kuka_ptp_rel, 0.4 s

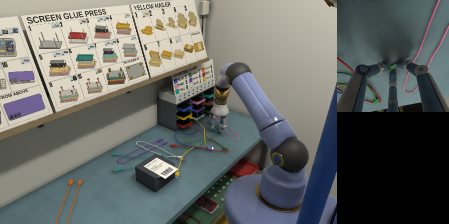R joints 20 53 -28 76 27 60 90, 508 -328 20, -1 4 -100, -81 -59 -1, 20, tips 0 -19 147, 16 9 146, -16 9 146. Torso joints 460. Base. Camera -129 804 759, 59 -67 -45, -75 -66 0

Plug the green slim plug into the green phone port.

PTP_REL {A1 0.09, A2 0.42, A3 0.13, A4 -0.03, A5 0.14, A6 -0.38, A7 -0.07}
GRIP(20.3)
